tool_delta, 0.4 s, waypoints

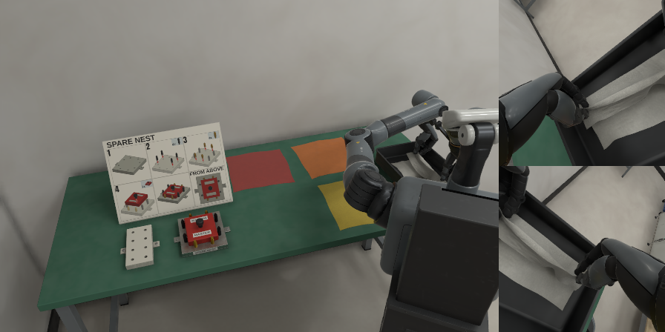R 663 888 1136, -42 90 -9, 88 43 20, 0, tips 14 40 124, 24 52 125, 6 45 63, -14 43 56. L 634 901 1326, -42 90 -10, -87 -44 -21, 0, tips 17 -38 123, 24 -53 124, 6 -45 64, -14 -43 57. Base. Camera 1778, -3 58 82, 100 6 0

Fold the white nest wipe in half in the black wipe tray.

R500493517512500500500t504513496i499489495m500500500r500500500 L500505511488500500500t501492497i499507497m500500501r500500500 B500500500
